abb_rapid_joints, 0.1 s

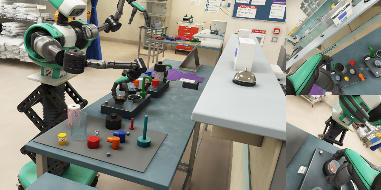R joints 87 36 -88 79 118 -101 -112, 444 -138 80, 0 0 -100, -92 39 0, 52, tips 14 14 124, 24 81 125, 6 81 125, -10 40 63, -21 39 57. L joints 117 60 -59 107 87 -109 44, 426 253 447, 0 0 -100, -100 0 0, 96, tips 15 12 123, 21 -106 124, 4 -106 125, -13 -107 122, -28 -104 102. Torso joints 272. Base. Camera 819 -1459 575, -18 93 -33, 97 21 8
T_ROB_R: MoveAbsJ [87.0,35.9,-88.0,79.3,118.1,-100.5,-111.5], vmax, fine, tool0;
T_ROB_R: g_MoveTo 52.1;
T_ROB_R: Set_thumb [14.5,13.9,124.3];
T_ROB_R: Set_index [23.9,81.3,125.1];
T_ROB_R: Set_middle [6.3,80.7,125.2];
T_ROB_R: Set_ring [-9.5,39.9,63.2];
T_ROB_R: Set_little [-21.1,39.3,56.8];
T_ROB_L: MoveAbsJ [116.9,60.0,-59.3,106.6,87.0,-108.7,43.9], vmax, fine, tool0;
T_ROB_L: g_MoveTo 96.0;
T_ROB_L: Set_thumb [15.1,12.0,123.1];
T_ROB_L: Set_index [21.1,-105.7,124.2];
T_ROB_L: Set_middle [4.0,-106.2,125.3];
T_ROB_L: Set_ring [-12.5,-106.9,121.5];
T_ROB_L: Set_little [-28.1,-104.4,102.2];
Set_torso [272.4];
Set_base [0.0,0.0,0.0];

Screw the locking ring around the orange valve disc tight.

T_ROB_R: MoveAbsJ [84.3,45.0,-84.9,87.5,119.4,-86.6,-90.6], vmax, fine, tool0;
T_ROB_R: g_MoveTo 36.8;
T_ROB_R: Set_thumb [16.1,33.2,121.5];
T_ROB_R: Set_index [22.8,69.5,124.1];
T_ROB_R: Set_middle [6.3,67.8,123.2];
T_ROB_R: Set_ring [-9.6,40.0,60.9];
T_ROB_R: Set_little [-20.6,39.8,54.8];
Set_base [0.0,0.1,0.0];
